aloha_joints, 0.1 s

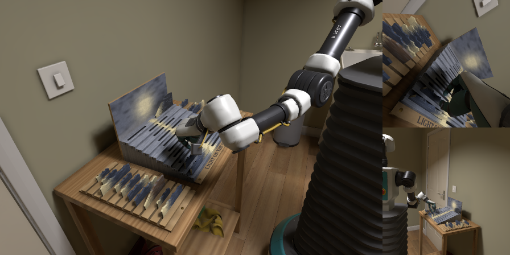R joints 38 -4 52 -50 -89 60, 547 -321 924, -28 -24 -93, 44 -89 10, 4, tips 15 33 124, 16 61 125, 7 43 74, -9 40 66, -21 39 58. Torso joints 437. Base. Camera 856 182 1354, -45 -73 -52, -83 55 -6
[0.661, -0.072, 0.909, -0.876, -1.561, 1.055, 0.04, 0.015, 0.033, 0.124, 0.016, 0.061, 0.125, 0.007, 0.043, 0.074, -0.009, 0.040, 0.066, -0.021, 0.039, 0.058, 0.437, 0.000, 0.000, 0.000]

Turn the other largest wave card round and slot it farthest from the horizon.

[0.587, -0.009, 1.092, -0.799, -1.616, 1.005, 0.04, 0.015, 0.033, 0.124, 0.016, 0.061, 0.125, 0.007, 0.043, 0.074, -0.009, 0.040, 0.066, -0.021, 0.038, 0.059, 0.437, 0.000, 0.000, 0.000]
